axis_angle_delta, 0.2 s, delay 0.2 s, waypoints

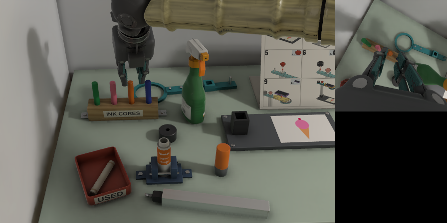R 1046 67 144, 42 -8 -90, -18 -98 0, 28. Camera 277 315 663, 72 -32 -62, -40 -92 0

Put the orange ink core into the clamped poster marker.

position: 0.5 0.0 -3.6
